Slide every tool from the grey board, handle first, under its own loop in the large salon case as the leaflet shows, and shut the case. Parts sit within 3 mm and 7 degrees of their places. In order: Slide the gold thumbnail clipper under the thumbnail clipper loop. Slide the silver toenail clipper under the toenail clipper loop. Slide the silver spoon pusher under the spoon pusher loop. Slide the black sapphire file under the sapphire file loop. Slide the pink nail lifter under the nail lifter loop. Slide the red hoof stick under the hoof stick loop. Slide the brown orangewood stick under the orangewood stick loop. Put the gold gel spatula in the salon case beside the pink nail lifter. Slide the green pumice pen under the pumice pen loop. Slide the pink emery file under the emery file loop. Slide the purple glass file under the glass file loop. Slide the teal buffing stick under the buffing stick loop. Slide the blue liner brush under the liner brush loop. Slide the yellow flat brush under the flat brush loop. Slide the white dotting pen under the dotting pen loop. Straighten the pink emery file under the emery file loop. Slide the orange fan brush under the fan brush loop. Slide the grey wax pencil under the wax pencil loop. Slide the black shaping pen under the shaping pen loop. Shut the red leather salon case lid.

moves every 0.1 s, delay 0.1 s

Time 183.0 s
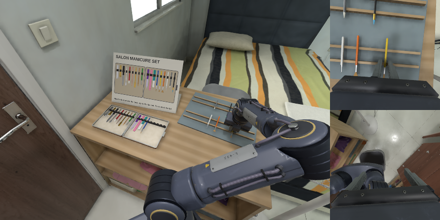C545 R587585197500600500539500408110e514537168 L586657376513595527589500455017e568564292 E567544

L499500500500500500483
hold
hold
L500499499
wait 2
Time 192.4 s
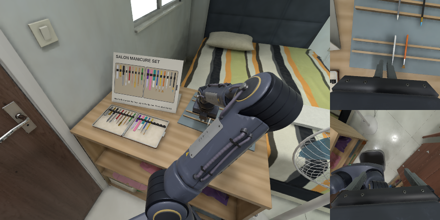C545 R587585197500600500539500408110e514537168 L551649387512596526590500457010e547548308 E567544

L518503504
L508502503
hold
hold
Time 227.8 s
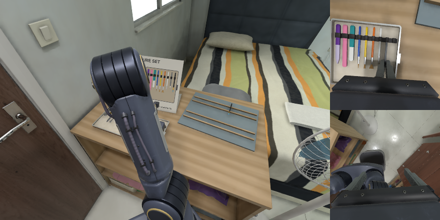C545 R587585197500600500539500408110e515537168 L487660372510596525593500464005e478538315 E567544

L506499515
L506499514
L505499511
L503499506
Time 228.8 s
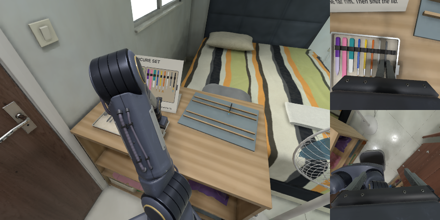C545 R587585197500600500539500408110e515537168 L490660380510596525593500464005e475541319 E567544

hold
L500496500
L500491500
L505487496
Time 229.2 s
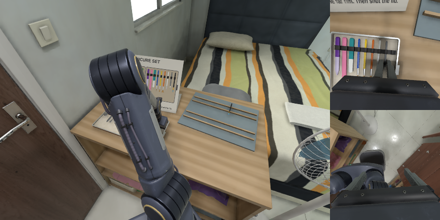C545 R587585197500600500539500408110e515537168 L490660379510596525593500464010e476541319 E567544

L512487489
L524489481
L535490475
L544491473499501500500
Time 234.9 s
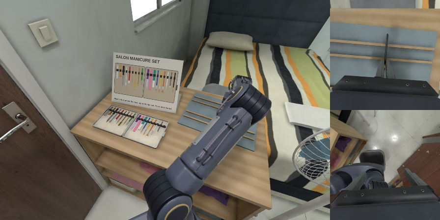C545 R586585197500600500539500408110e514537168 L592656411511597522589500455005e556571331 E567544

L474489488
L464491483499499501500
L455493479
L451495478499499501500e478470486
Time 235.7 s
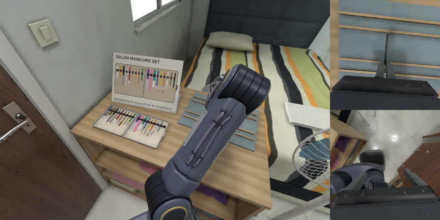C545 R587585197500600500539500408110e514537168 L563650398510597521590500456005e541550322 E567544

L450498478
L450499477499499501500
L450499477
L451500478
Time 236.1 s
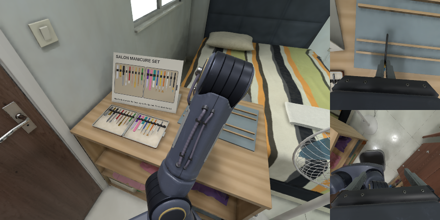C545 R587585197500600500539500408110e515537168 L543650388509598520590500457005e527541318 E567544

L450500478499499500500
L450500477e463489490
L452501479499498501500e464491489
L454502479e462493489
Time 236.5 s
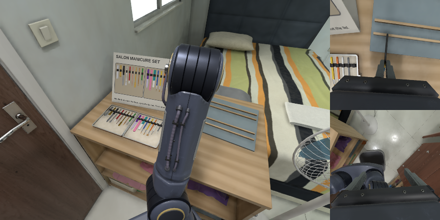C545 R587585197500600500539500408110e515537168 L523650379509598519591499458005e511536315 E567544

L458502481e464496490
L463503482e480497490
L466504484e499497492
L466503484499499501500e509498494
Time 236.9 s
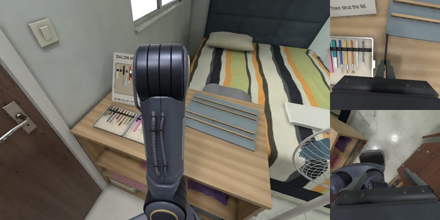C545 R587585197500600500539500408110e515537168 L506651371509598519591500459005e497534310 E567544

L463504484
L465506484
L474508488500499500500
L483510492
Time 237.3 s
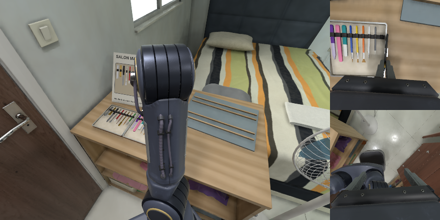C545 R587585197500600500539500408110e515537168 L492653365508598518592500460005e498533309 E567544

L491513496
L498511499
L500506500
hold
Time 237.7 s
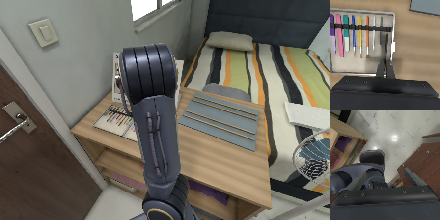C545 R587585197500600500539500408110e515537168 L488658363508598518592500460005e490534311 E567544

hold
hold
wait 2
L501500500
hold
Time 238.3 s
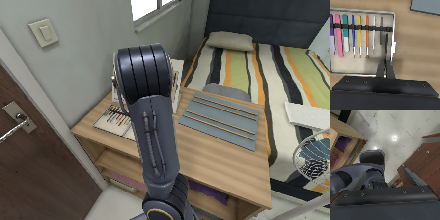C545 R587585197500600500539500408110e515537168 L488658363508598518592500461005e489535312 E567544

hold
hold
L501502500
L501503500500499500500
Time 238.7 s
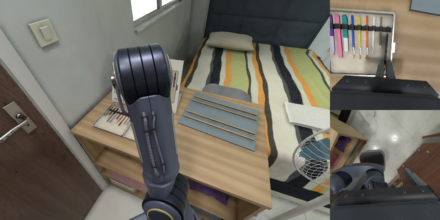C545 R587585197500600500539500408110e515537168 L488659363508598518592500460005e489535312 E567544

L501502501
L501500502
L502500503
L502500505
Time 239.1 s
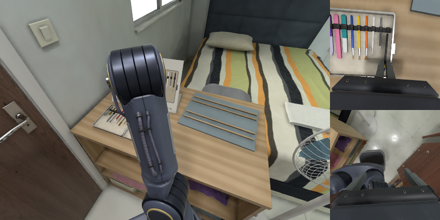C545 R587585197500600500539500408110e515537168 L488659364508598518592500461005e486535312 E567544

L503500508
L504499511
L506499514
L507499514
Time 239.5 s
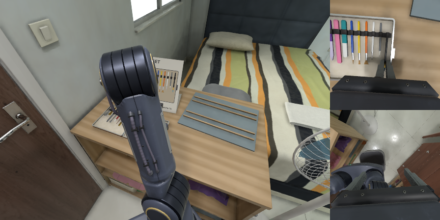C545 R587585197500600500539500408110e515537168 L490660368508598518592500461005e483537314 E567544

L507500513
L505499511501500500500
L503499507
hold
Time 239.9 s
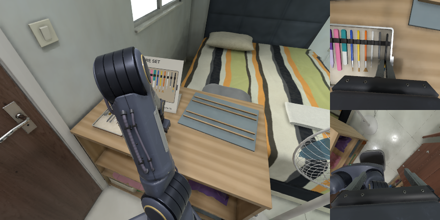C545 R587585197500600500539500408110e515537168 L492660373508598518592500461005e479539317 E567544

hold
hold
hold
hold
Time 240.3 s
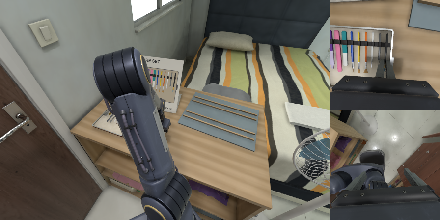C545 R587585197500600500539500408110e515537168 L492660373508598518592500461005e478539317 E567544

hold
hold
hold
hold
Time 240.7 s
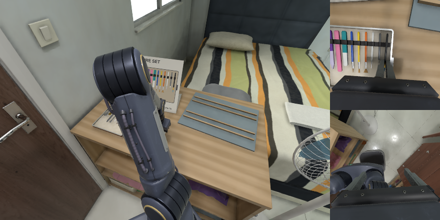C545 R587585197500600500539500408110e515537168 L492660373508598518592500461005e478539317 E567544

hold
hold
hold
hold
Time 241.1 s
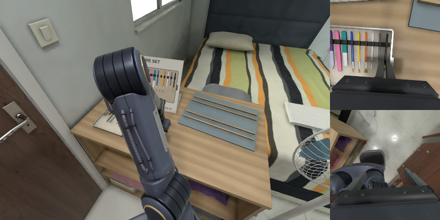C545 R587585197500600500539500408110e515537168 L492660373508598518592500461005e478539317 E567544

hold
hold
hold
hold
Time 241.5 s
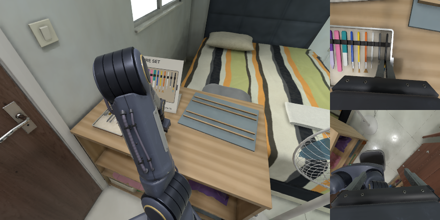C545 R587585197500600500539500408110e515537168 L492660373508598518592500461005e478539317 E567544

hold
hold
hold
hold
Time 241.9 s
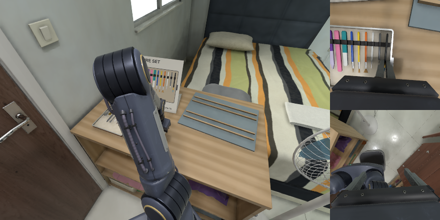C545 R587585197500600500539500408110e515537168 L492660373508598518592500461005e478539317 E567544

hold
hold
hold
hold
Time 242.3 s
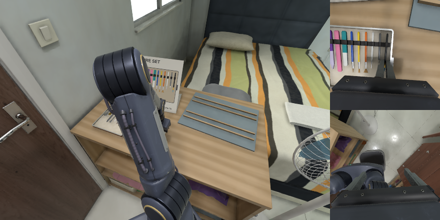C545 R587585197500600500539500408110e515537168 L492660373508598518592500461005e478539317 E567544

hold
hold
hold
hold
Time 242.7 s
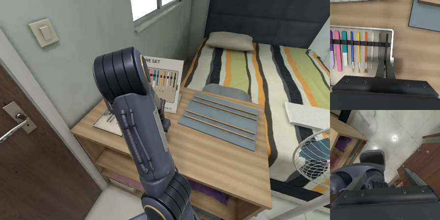C545 R587585197500600500539500408110e515537168 L492660373508598518592500461005e478539317 E567544

hold
hold
hold
hold
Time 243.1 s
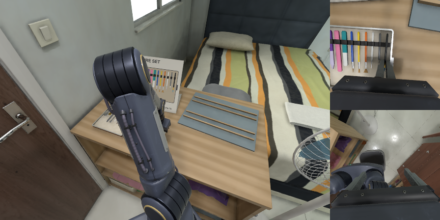C545 R587585197500600500539500408110e515537168 L492660373508598518592500461005e478539317 E567544

hold
hold
hold
hold
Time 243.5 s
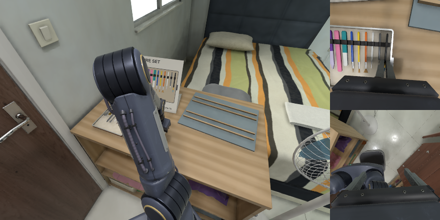C545 R587585197500600500539500408110e515537168 L492660373508598518592500461005e478539317 E567544

hold
hold
hold
hold
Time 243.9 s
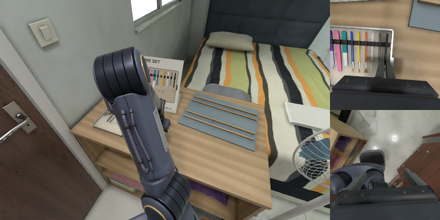C545 R587585197500600500539500408110e515537168 L492660373508598518592500461005e478539317 E567544

hold
hold
hold
hold
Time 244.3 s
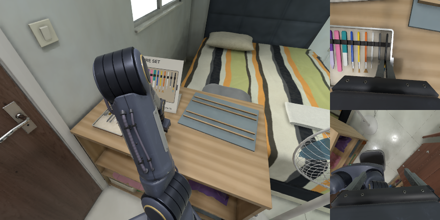C545 R587585197500600500539500408110e515537168 L492660373508598518592500461005e478539317 E567544

hold
hold
hold
hold
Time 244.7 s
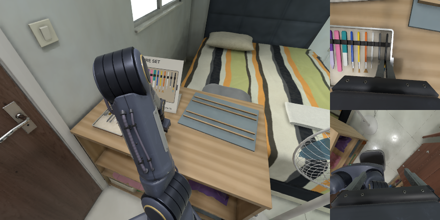C545 R587585197500600500539500408110e515537168 L492660373508598518592500461005e478539317 E567544

L500500499500500500510
L500500499500500500505
hold
L500499500
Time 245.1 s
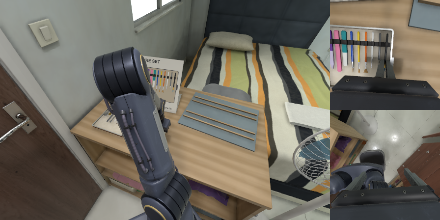C545 R587585197500600500539500408110e515537168 L492660373508598518592500461005e478539317 E567544

hold
hold
L501496499
L501491499
L501485496499496499500
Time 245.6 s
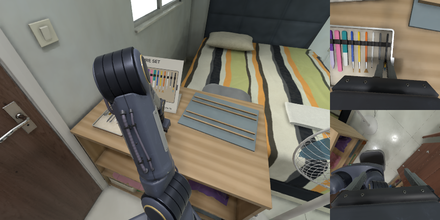C545 R587585197500600500539500408110e515537168 L492659373508598518592500461010e479539317 E567544

L501481490497490498500
L502481483495480496500
L503484478493470493500
L504487479491462492500
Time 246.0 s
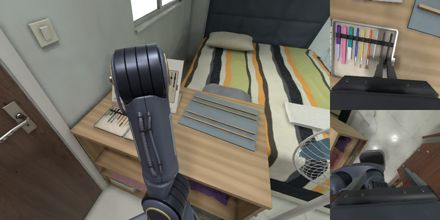C545 R587585197500600500539500408110e515537168 L492653370508598516597496475010e491534311 E567544

L504491483489458492500
L504495490488456494500
L505498497488457495500e497502506
L505500502490463496500
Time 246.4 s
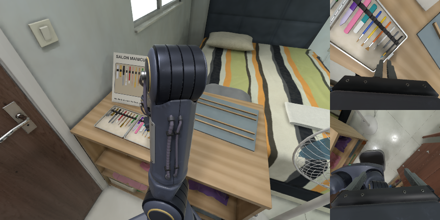C545 R587585197500600500539500408110e515537168 L494649363511599507594487532010e503533309 E567544

L504501504493474497500
L502502504494482499500
L503501505495485499500e458504504
L502500505496486499500e431510500
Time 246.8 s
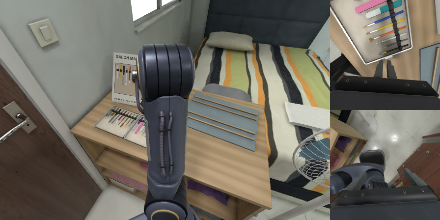C545 R587585197500600500539500408110e515537168 L496649364514599500572490568010e497534312 E567544

L503501506496485499500e434514502
L503504510495482499500e454517510
L506507514493477500500e473517520
L507509513494480500500
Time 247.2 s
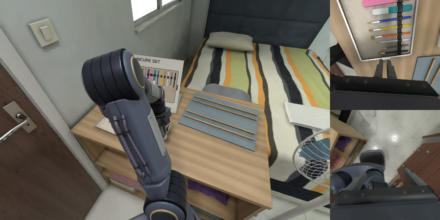C545 R587585197500600500539500408110e515537168 L497650367516599497555494583010e474539313 E567544

L507510508496486500500
L504507503498493500500
L502503501
hold
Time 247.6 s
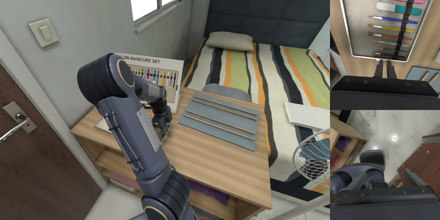C545 R587585197500600500539500408110e515537168 L499654371517598493537500593010e468544320 E567544

hold
L501499499500501500532
L502499495
L503500492501502500500
